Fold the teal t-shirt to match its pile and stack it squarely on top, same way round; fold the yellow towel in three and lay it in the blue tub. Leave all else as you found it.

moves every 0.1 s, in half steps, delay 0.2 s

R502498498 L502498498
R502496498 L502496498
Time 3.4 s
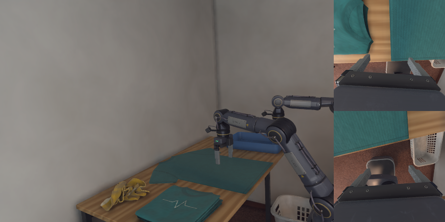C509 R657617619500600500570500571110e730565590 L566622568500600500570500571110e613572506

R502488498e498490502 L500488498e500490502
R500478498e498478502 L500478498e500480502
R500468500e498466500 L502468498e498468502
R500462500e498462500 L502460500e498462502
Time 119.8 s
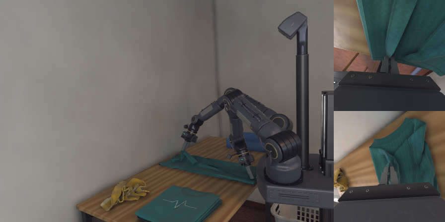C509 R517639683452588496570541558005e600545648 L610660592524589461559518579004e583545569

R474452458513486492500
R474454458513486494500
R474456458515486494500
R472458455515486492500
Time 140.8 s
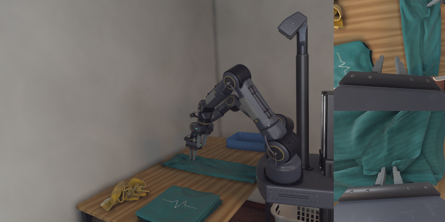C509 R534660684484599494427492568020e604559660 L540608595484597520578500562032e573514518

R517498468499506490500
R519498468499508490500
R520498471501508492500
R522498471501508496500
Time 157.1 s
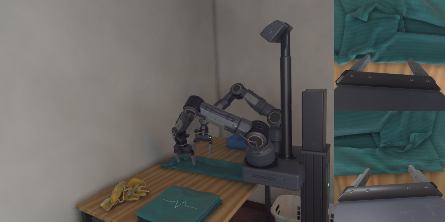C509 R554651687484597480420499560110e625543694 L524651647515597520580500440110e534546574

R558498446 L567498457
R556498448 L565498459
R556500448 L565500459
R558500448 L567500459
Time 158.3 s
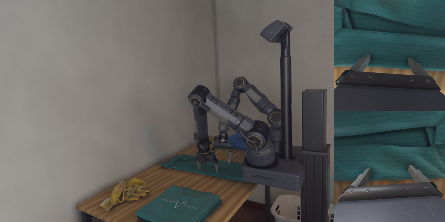C509 R580661663484597480420500560110e624536688 L553661628516597520580499440110e540538575

L502498498
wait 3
L502500500
R502500498 L502502500
R502502500
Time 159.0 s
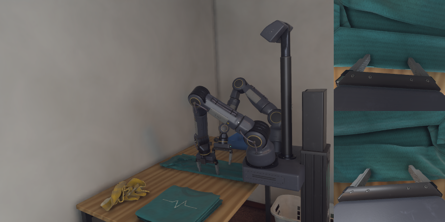C509 R580661663484597480420500560110e624536688 L553661628515597520580499440110e540538575

R504502503 L499500496
R505500505 L497500493
R507500505 L497502493
R507500507 L497502493
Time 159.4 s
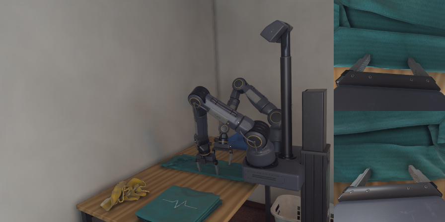C509 R580662664484597480420500560110e625536689 L553662628515597520580500440110e539538575

R507500507 L497502493
R507500507 L497502492
R507502505 L497502492
R507502507 L495502491
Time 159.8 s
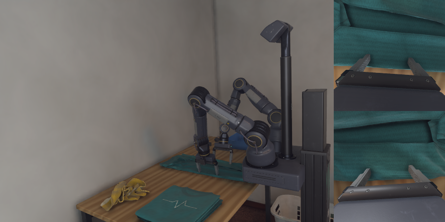C509 R582662666484597480420500560110e626536690 L552662627516597520580500440110e539538574

R507502507 L495502491
R509502507 L495502491
R509502507 L495502491
R509502507 L497502492
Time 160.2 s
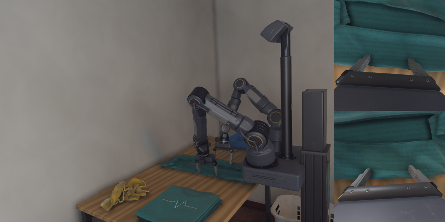C509 R583662667484597479420500560110e627536691 L551662626516597520580499440110e538538572

L499502494
hold
hold
L501502496
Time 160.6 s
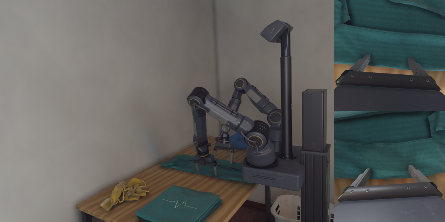C509 R583662668484597479420500560110e628536692 L551662625516597520580500440110e538539572

R502500502502500500490 L501500496500500500490
R504486503502500500490 L499486496500500500490
R506468503500500500490 L499468494500500502490
R506442501500502500500 L501444494
R504428499500504498490 L505430497500496500460
R502436498503514496460 L502438498498486500460
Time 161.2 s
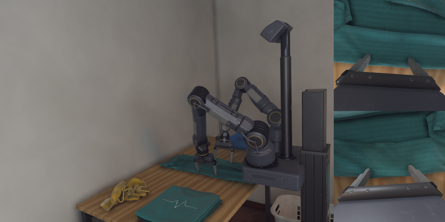C509 R584656668484597480421500561100e633532690 L551656624515597520580500440100e540534568

R503460496503526496460 L503460496496474499460
R502474498501532496460 L502472498494468501460
R502472498501534494500 L502472498494466501500
R504468499503534494460 L505470497494466501460
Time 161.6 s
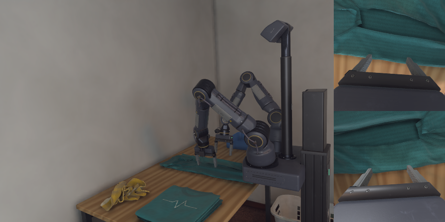C509 R584647668484597483429501570093e638524684 L551647623513597520587499451096e547527564

R507468495503534494469 L507468495494466501466
R507464495503534494500 L507464495494466501500
R507464495503534494500 L507462497494466501500
R507462495503534494500 L507462495494466501500
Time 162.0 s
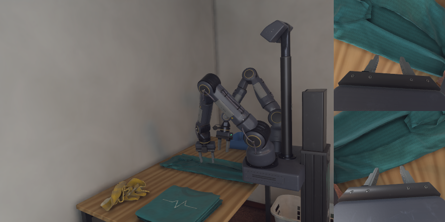C509 R585641668485598488448502585060e640518677 L552641623507598518596498473055e555520565

R507460495503532496500 L507460495496468501500
R507458493503532494500 L509458495496468501500
R509458491503534494500 L509458493494466501500
R507456493503534494500 L509456493494466499500
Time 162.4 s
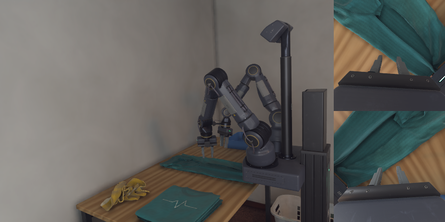C509 R586633667486599494470502595041e644513669 L553633622502599516600498497040e563515562

R509452493503534496500 L509454493494466499500
R509452491503532494500 L511452494494468501500
R509454491501532494500 L511452494494468501500
R507460493501528496500 L509460495496472501500
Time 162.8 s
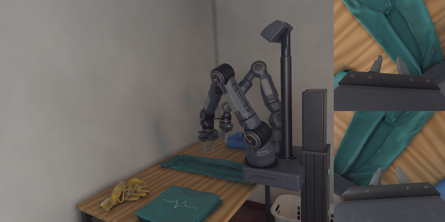C509 R588623666488599499494501600041e650509663 L554624621499599511598499521040e570511559

R507470495500520498500 L507470495496480501500
R505482497502512498500 L505484497498490500500
L502494498500496500500
hold
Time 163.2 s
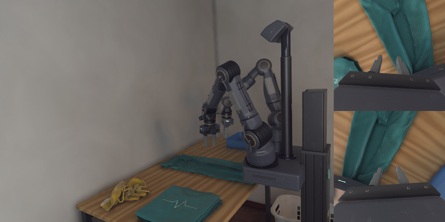C509 R589616664491600501512500599041e655507661 L556616620496600508592501538040e574509556

hold
hold
B493500500
B481501500
B465501500
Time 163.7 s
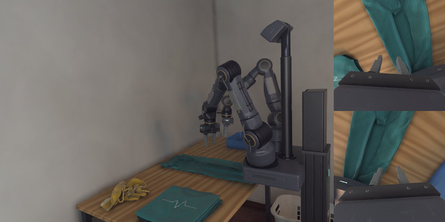C509 R589616664492600502513499599041e655507660 L556616620496600508592500539040e574509555

B452501500
B443501501
B438502501
B437502500
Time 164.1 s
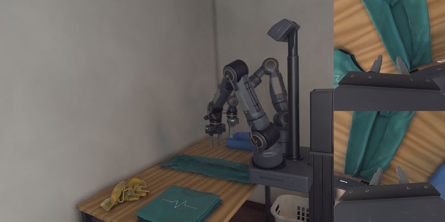C509 R601616655491600502512499599041e669507649 L568616610496600508592500539040e589509544

B442502500
B450501500
B460501501
B474501500
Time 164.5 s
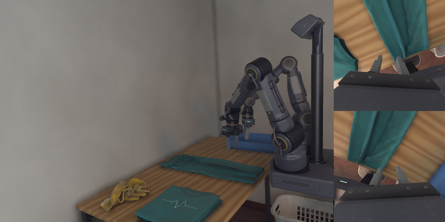C509 R622616638491600502512499599041e687507634 L589616593496600508592501539040e607509530

hold
hold
hold
hold
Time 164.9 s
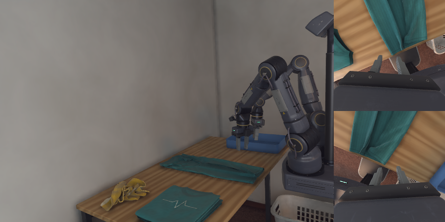C509 R628616633491600502512499599041e693507630 L595616589496600508592501539040e612509525

hold
hold
hold
hold
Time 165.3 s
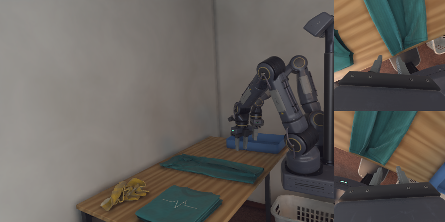C509 R627616634491600502512499599041e693507630 L594616589496600508592500539040e612509525

R503506496500494500497 L504506499500506500497
R505516495500486502500 L507516497502514500500
R505528491500478502500 L509528495502522500500
R506534489500472502500 L511534496502528500500
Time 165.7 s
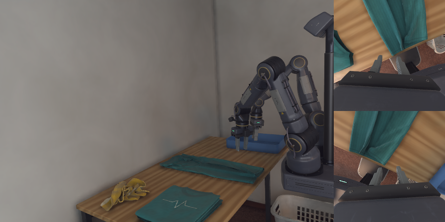C509 R627617633491600501508499600041e692508630 L595618589497600508594500535037e611509526

R506538487498468502500 L511538496502532498500
R506538489497466504500 L511538496504534499500
R506540489497468504500 L511538494504532501500
R508540487499468504500 L513538496504532501500
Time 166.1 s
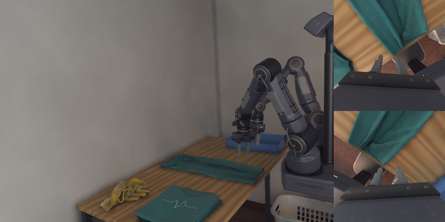C509 R628625631490599498486500599038e688509633 L596625589499599511599499514037e608511529

R508538487500468502500 L513538496502532500500
R506536487500468502500 L513538496502532498500
R506538487500468502500 L513538494502532498500
R508540489497468504500 L513538494504532501500
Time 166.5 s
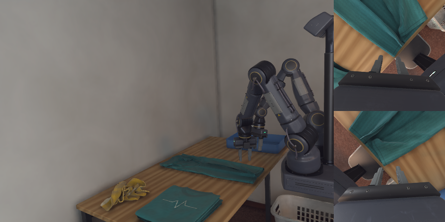C509 R629633629489599495464501593038e682512636 L599633588502599512600499491037e603514532

R506538487497468504500 L513538496504532501500
R508538489499468504500 L511538496504532501500
R508540487500466502500 L511540494502534498500
R508538487500468502500 L511538494502532498500
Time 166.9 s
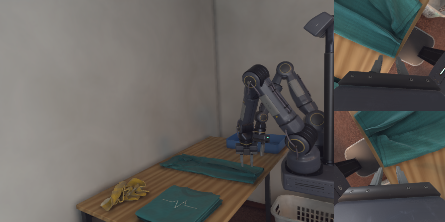C509 R631643626488599491441500581038e676516640 L601643587506599514594499465037e597518537

R506538487498468502500 L513538494502532500500
R506536489497470504500 L513536494504530501500
R505532491499474504500 L511530496502526500500
R505522493500480502500 L507522497502520500500
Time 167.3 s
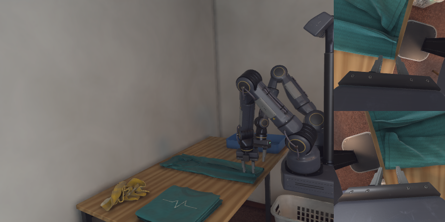C509 R631650624489599487426501567038e669521644 L603650586509599514585500447037e592523542

R505510495 L504510499
hold
L502498498500500500500
R500498500
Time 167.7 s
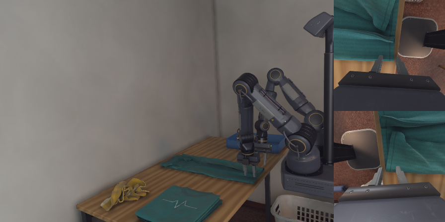C509 R632653623490598486420500560038e666523645 L604653586510598514580500440037e590525544

hold
L500500500
hold
R500504500 L500504500
R498512502 L498510502
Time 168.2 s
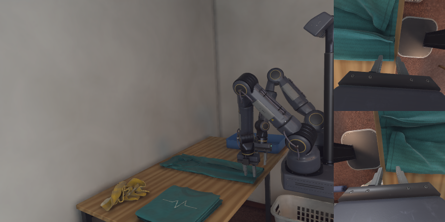C509 R632653623489598486420500560038e666523646 L604653586511598514580500440037e590525544

R493522503 L495522503
R491532505 L493532507
R491532507 L493534507
R493526505502498500500 L495526505
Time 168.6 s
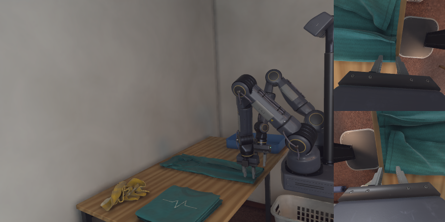C509 R630658624490598486420500560038e662526646 L602658587511598514580500440037e588528548

R496516501 L498516502
R498506500
hold
hold
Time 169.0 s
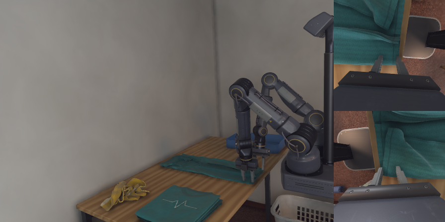C509 R629661625490599487420500560038e658529646 L602661587511598514580500440037e587531552

R502500498 L502500500
R502502498 L502502500
R500504498 L502504500
R500506498 L502504500
L502504500
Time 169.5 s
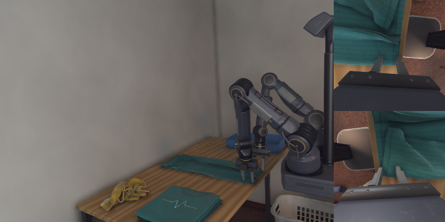C509 R629662625490599487420500560038e657530645 L602662588511598514580500440037e587531553

R500504498 L502506500
L502504500
hold
hold
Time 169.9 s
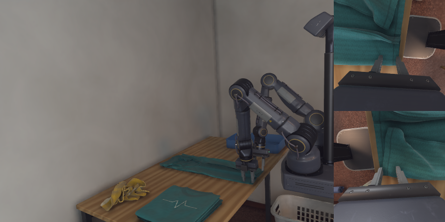C509 R629662625490599487420500560038e656530645 L602662588510599513580500440037e587531553

R502504498
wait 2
R500504498498500500497 L502504500502500500497
R500504500 L500504502
R498504502500500500493 L497504504500500500492
R498504502 L497504504
R498502502500500500490 L498504502500500500496
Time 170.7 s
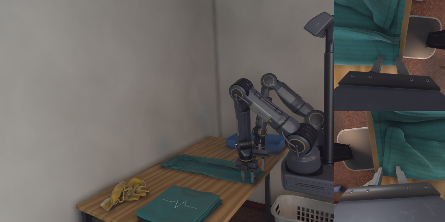C509 R629662625490599486420500560037e657530646 L602662588510598514580500440030e587531553

R498504502 L495502503
R498504502500500500495 L495504503502500500496
R498504502
R498504502500500500496 L498502502500500500496
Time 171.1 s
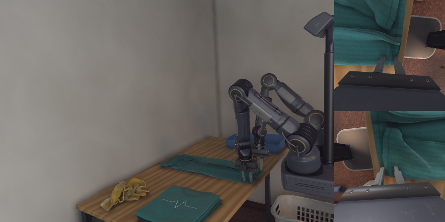C509 R628662625490599486420500560022e657531646 L601662589511599514580500440022e586532552

R497504504 L495504503
R497504504500502500496 L496504501500500500496
R497504504 L498504502
R498504502500500500493 L498504502500500500493
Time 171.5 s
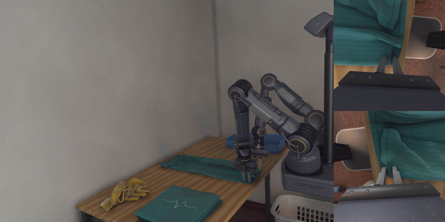C509 R627662626490599487420500560015e657531647 L600662589511598514580500440014e585532552

R495504503500500500493 L495504503500500500493
R497504504 L495504503500500500495
R497504504 L495504503
R497504504 L496504501
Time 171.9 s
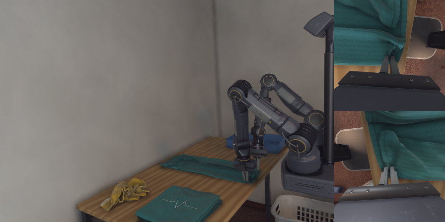C509 R626662626490599487420500560006e657531647 L599662590511598514580500440002e585533551

R498504502 L498504502
hold
hold
R500506500
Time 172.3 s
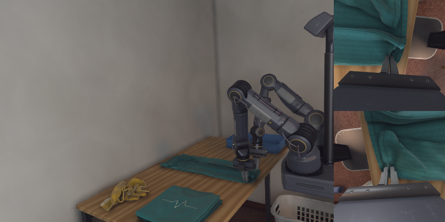C509 R626662627490599487420500560006e657531648 L599662590511598514580500440002e584533551

hold
R500504500
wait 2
R504494499 L503494496
R509484495498498502500 L505484493
R522476485498498502495 L519476483
R538476477 L532476474
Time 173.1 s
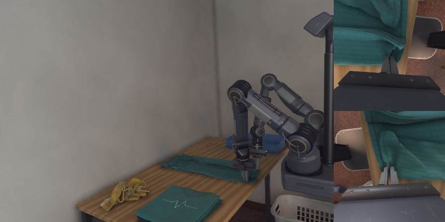C509 R626661627490598486420500560006e659530648 L599661590511598514580500440002e585532550

R545482470 L539482467
R545490466 L544490464
R546494464 L548494463
R543492466 L545492468
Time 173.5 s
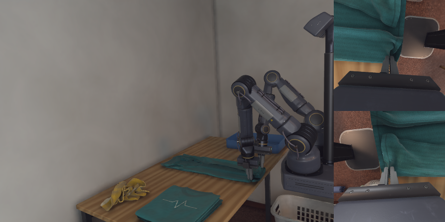C509 R634657621489598486420500560004e661525643 L606657584511598514580500440002e591526550

R525478481497500495500 L525478483496500497500
R504460499495500493500 L502462498495500493500
R488450510495500493500 L487452508495500493500
R482448514495500493500 L482448512497500493500
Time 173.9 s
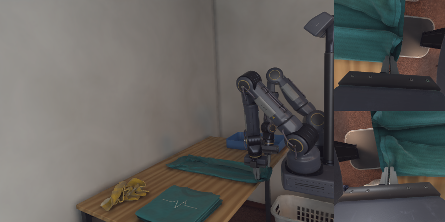C509 R640653617491598484420503560004e666521643 L611653580512598512580498440002e593523545

R480448515 L482448515497500495500
R480450515497500495500 L479450517497500495500
R479452517 L479454517497500495500
R475454519498500498500 L475454519
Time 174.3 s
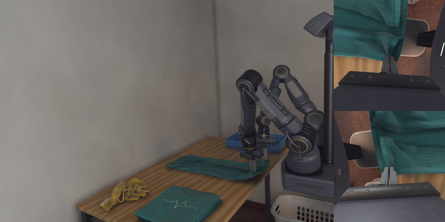C509 R635642621495598482420507560004e678519648 L607642583516598510580493440002e591521532

R472456522 L472456522
R471460522 L470460524
R468462524 L468460524
R466462523 L468462524
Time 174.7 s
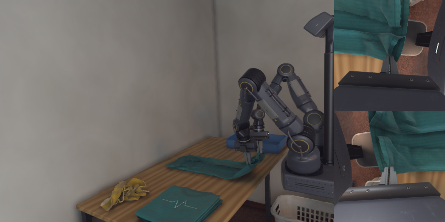C509 R629632626496598481420509560004e683518649 L600632588517598509580491440002e592520527

R466464525 L466464525
R466466527 L466466527
R465466529 L464466527
R466468527 L466468527
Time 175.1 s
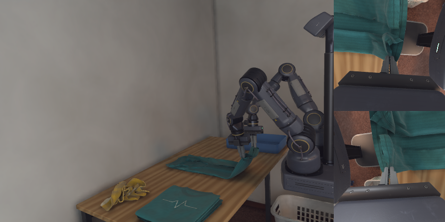C509 R622626631496598481420508560004e684518649 L594626593517598509580491440002e592520526

R462466527502500502500 L463468529501500504500
R461468529503500505500 L461468529503500505500
R461470529503500507500 L461470529505500507500
R461472531505500507500 L459472530
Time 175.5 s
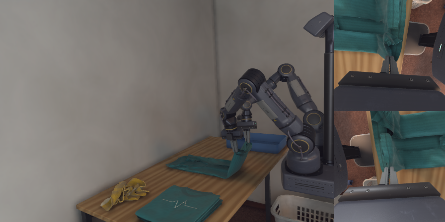C509 R614619636495598482420507560004e683519650 L586619599516598510580493440002e592521528

R459474530505500505500 L461474531503500507500
R461476531505500505500 L461476531505500507500
R466482525503500505500 L466480525
R477486517501500504500 L477486517504500503500
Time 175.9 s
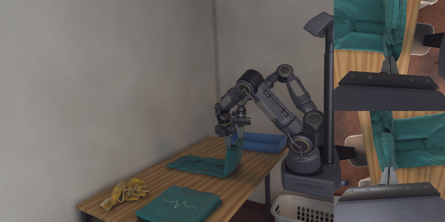C509 R606614643491598485420502560004e681520650 L577614605511599513580499440002e590522530

R489494508 L489494508502500502500
hold
hold
hold
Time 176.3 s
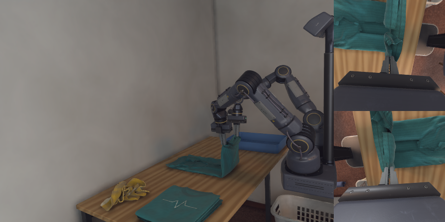C509 R602613646489598485420500560004e679521651 L574612608510598514580500440002e590522531

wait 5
B501500500
B508500500
B522500500
R498500502 B538500500
B551500500
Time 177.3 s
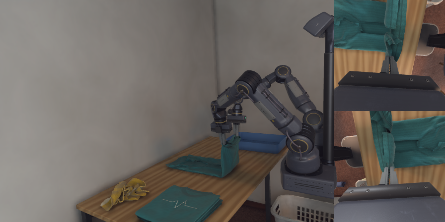C509 R600612647489598486420500560004e676521653 L572612610510598514580501440002e587522533

B557500500
B556500500
B550500500
B539500500
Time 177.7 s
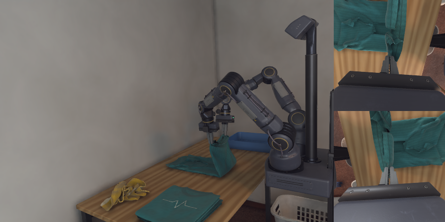C509 R581613661490598485420501560004e659521666 L553613624510598514580500440002e569523547

B526500500
hold
hold
hold
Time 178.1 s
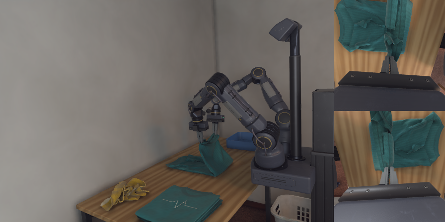C509 R572613668490598485420501560004e650520673 L544613630510598514580500440002e560522553

hold
hold
hold
hold
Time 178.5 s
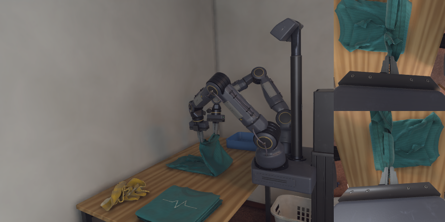C509 R573613668490598485420501560004e650521673 L544612630510598514580500440002e560522553

hold
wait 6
R500500500 L500500500
R493500507 L493500507
R484502514 L482502514
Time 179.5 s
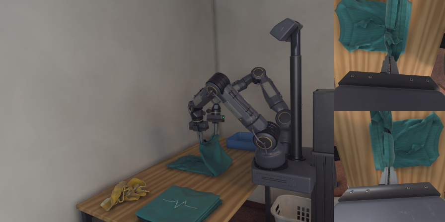C509 R573613668489598485420500560004e650521673 L544612630510598514580500440002e560522553

R472504524502500502500 L471504522502500502500
R463508531504500503500 L461508529
R459510534503500505500 L459510534503500505500
R457514532503500505500 L459514534
